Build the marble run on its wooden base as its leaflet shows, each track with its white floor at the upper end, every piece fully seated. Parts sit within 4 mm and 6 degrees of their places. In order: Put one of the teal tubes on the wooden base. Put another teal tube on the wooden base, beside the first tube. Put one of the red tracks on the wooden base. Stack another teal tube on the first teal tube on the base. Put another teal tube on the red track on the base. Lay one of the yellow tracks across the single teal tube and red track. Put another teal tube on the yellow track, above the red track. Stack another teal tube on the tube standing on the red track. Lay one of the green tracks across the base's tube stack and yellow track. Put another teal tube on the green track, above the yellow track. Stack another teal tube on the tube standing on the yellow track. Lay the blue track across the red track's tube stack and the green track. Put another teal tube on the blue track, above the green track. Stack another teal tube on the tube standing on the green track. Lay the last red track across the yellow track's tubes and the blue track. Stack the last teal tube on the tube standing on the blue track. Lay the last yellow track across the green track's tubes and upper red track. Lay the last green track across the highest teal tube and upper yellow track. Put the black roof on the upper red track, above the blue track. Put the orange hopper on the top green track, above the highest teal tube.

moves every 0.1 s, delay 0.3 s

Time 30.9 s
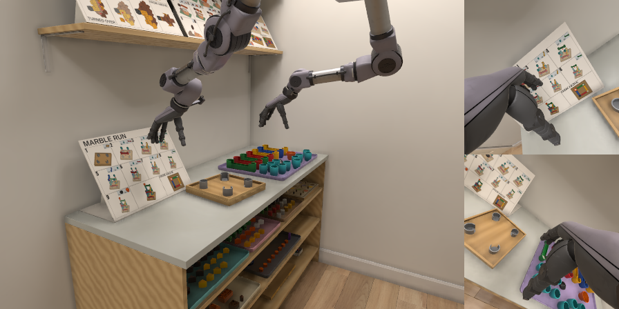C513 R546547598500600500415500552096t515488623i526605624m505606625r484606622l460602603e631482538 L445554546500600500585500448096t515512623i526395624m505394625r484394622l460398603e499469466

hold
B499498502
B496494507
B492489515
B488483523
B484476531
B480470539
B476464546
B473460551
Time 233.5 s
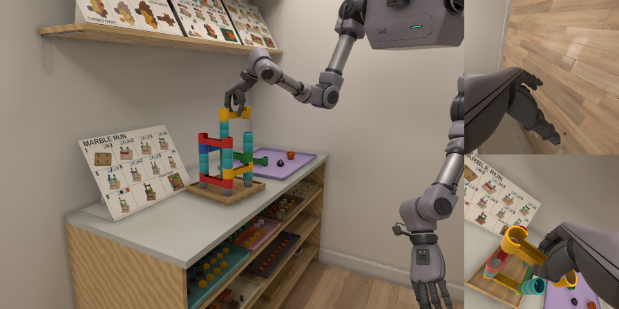C513 R504531573500600500423500564022t515527624i522564625m505563625r488543556l472540551e593516582 L633634436553584488565469570096t515512623i526395624m505394625r484394622l460398603e667518477

R500502499
R500505499
R500509498
R501511498
R501511497
R500510497
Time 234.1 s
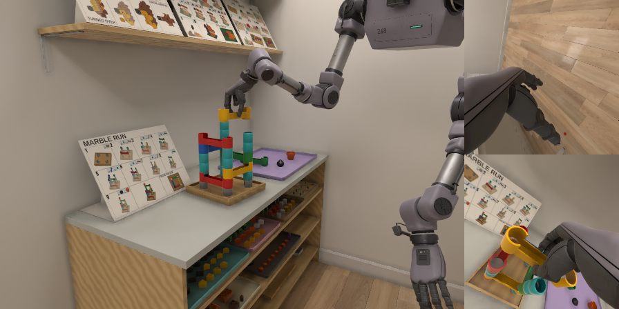C513 R504532572500600500423500564022t515527624i522564625m505563625r488543556l472540551e594516582 L633634435553584488565469570096t515512623i526395624m505394625r484394622l460398603e667518477

R500508498
R500504499
hold
R500500500
hold
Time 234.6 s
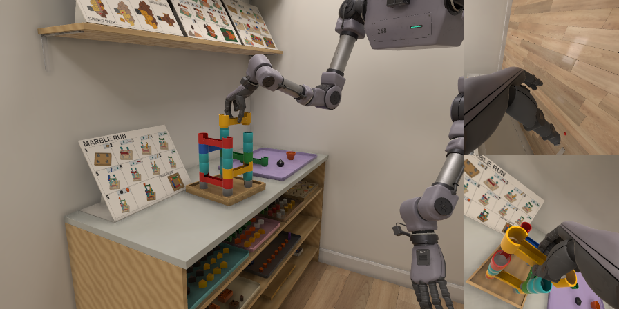C513 R505537571500600500423500564022t515527624i522564625m505563625r488543556l472540551e596516582 L633634435553584488565469570096t515512623i526395624m505394625r484394622l460398603e667518477

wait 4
R505509496501497499500
R509518493503495498500
R509520494
R503513498
R499509500
R499509501
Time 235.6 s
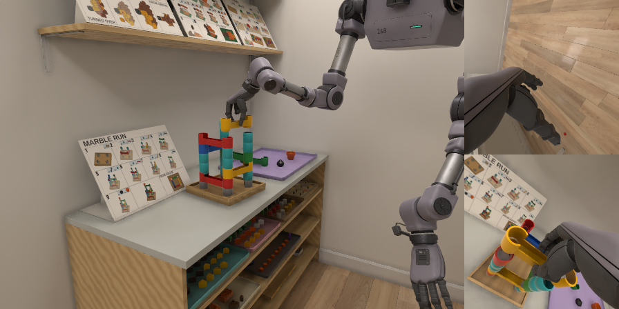C513 R506541569501600502421500562022t515527624i522564625m505563625r488543556l472540551e598517581 L633634435553584488565469570096t515512623i526395624m505394625r484394622l460398603e667518477

R500507500
R500505500
hold
hold
hold
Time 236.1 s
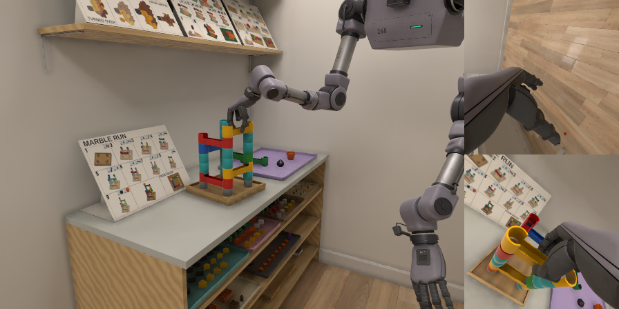C513 R507546569502600503421500561022t515527624i522564625m505563625r488543556l472540551e600518581 L633634435553584488565469570096t515512623i526395624m505394625r484394622l460398603e667518477

R500501500t501510498i500496499m500493497
R500502500t500501500i500499500m500499500
Rt500499500i500501500m500501500
R500502500500499500500i500501500
Rt500500499i500501500m500501500
Rt500499500i500501500m500501500
Rt500496500i501506500m500506500
Rt500493500i501508500m500510500r500498505l500499504
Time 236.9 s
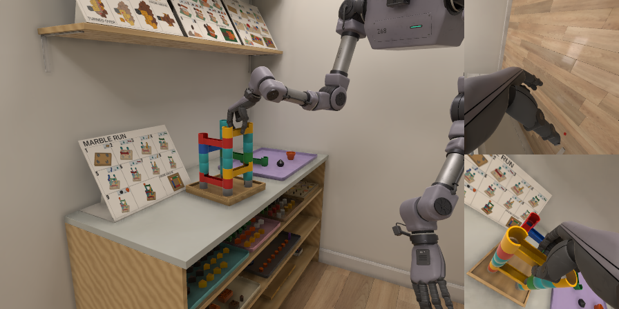C513 R507548569502600502420500560026t515524624i522565625m505564625r488543556l472540551e601518581 L633634435553584488565469570096t515512623i526395624m505394625r484394622l460398603e667518477

Rt500495500m500508500r500499505
Rt500498500r500499505l500499504
Rt500501500r500499505l500499504
Rr500499505l500499504
Rr500499504l500499504
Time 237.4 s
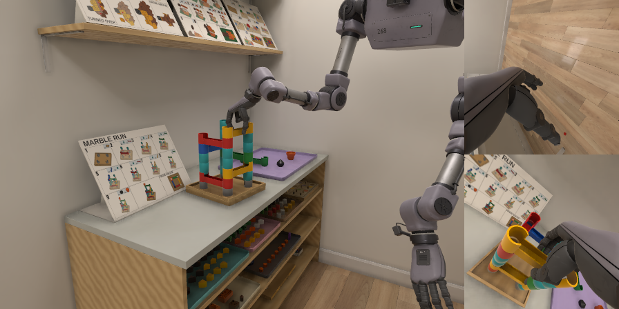C513 R507548569502600502420500560039t515519624i523573625m505573626r488541560l472539553e601518581 L633634435553584488565469570096t515512623i526395624m505394625r484394622l460398603e667518477

hold
hold
R500492500
R499484501
R496475504500499500500
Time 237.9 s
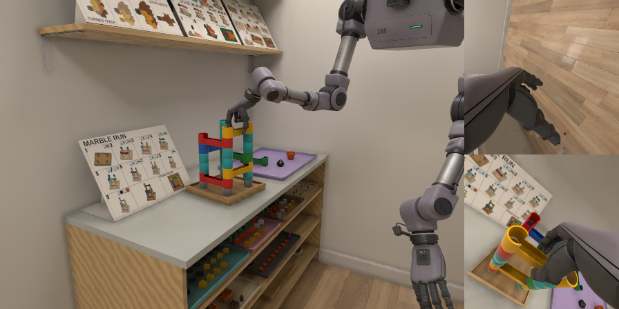C513 R507548569502600502420500560039t515520624i523574625m505574625r489540566l473538559e601518581 L633634435553584488565469570096t515512623i526395624m505394625r484394622l460398603e667518477

R492471511500496500500
R484476526499490500500
R477486540499485500500
R475494548499482500500
R477497548499481501500
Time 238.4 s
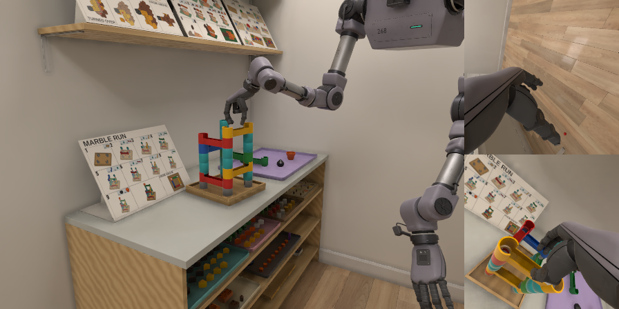C513 R505537572501600502418500557039t515520624i523574625m505574625r489540566l473538559e598517582 L633634435553584488565469570096t515512623i526395624m505394625r484394622l460398603e667518477

R481498546499481501500
R485499544499481501500
R489501543499481500500
R493504540499481500500
R497511539499481500500
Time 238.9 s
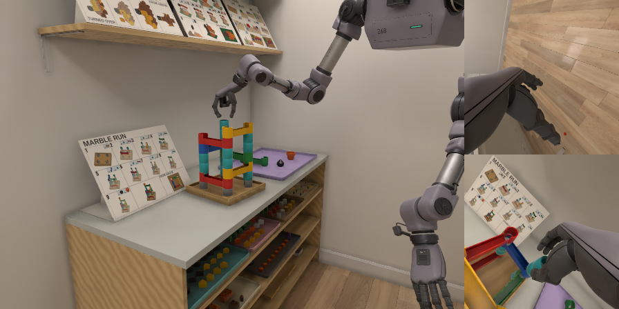C513 R493535597500600501403500525039t515520624i523574625m505574625r489540566l473538559e589509623 L633634435553584488565469570096t515512623i526395624m505394625r484394622l460398603e667518477

R500520537499482500500
R504527536499482500500
R508531535499482501500
R512532534499481501500
R515533533499481500500
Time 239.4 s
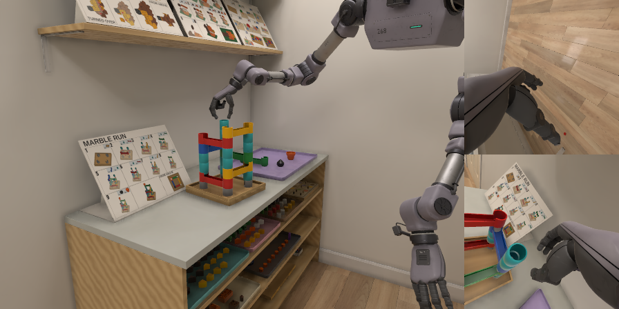C513 R491540615501600501400501495039t515520624i523574625m505574625r489540566l473538559e589493650 L633634435553584488565469570096t515512623i526395624m505394625r484394622l460398603e667518477

R518532531499482500500
R522532529500482500500
R527532529500481500500
R530532527500481500500
R534532525500482500500
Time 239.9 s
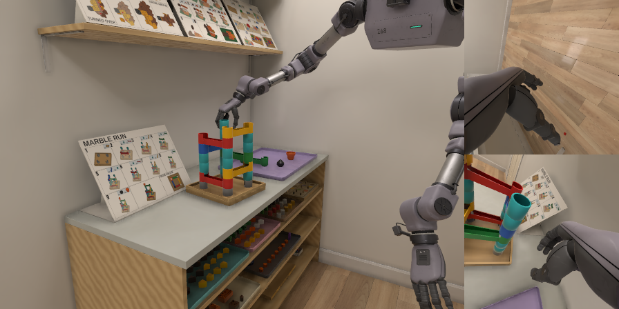C513 R500558632500600500409500459039t515520624i523574625m505574625r489540566l473538559e594478664 L633634435553584488565469570096t515512623i526395624m505394625r484394622l460398603e667518477

R537532522500482500500
R541532521500481500500
R544530519500481499500
R547530517500481499500
R547528515500482499500
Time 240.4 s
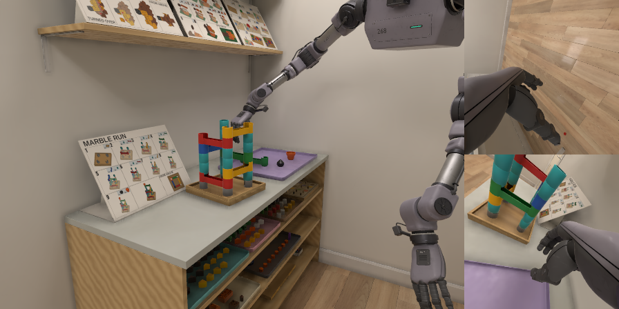C513 R515573644499600500424500435039t515520624i523574625m505574625r489540566l473538559e596474667 L633634435553584488565469570096t515512623i526395624m505394625r484394622l460398603e667518477

R540523510499486499500
R530516507499490499500
R516509504500494499500
hold
hold
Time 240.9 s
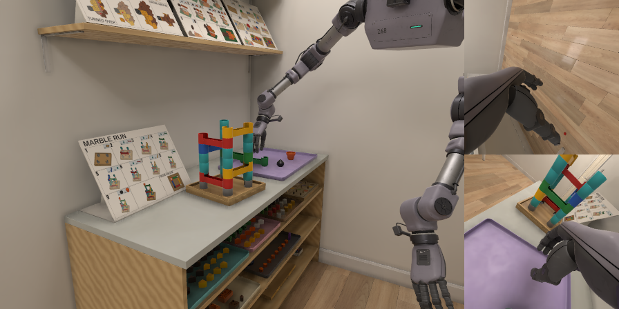C513 R537586651500600500445500416039t515520624i523574625m505574625r489540566l473538559e600477667 L633634435553584488565469570096t515512623i526395624m505394625r484394622l460398603e667518477

hold
B498496500
B495485500
B491470500
B486455501
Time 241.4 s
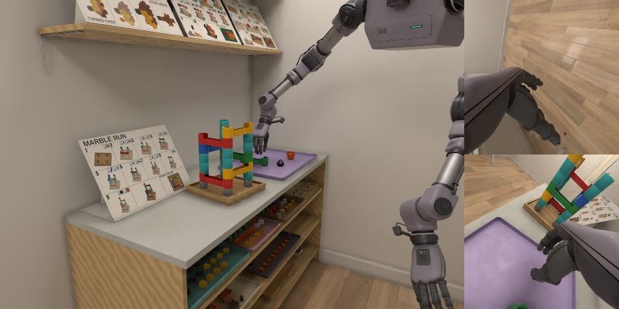C513 R539588652500600500449500414039t515520624i523574625m505574625r489540566l473538559e601478667 L633634435553584488565469570096t515512623i526395624m505394625r484394622l460398603e667518478

B483447501
B483446501
B485451500
B488460500
B492476500
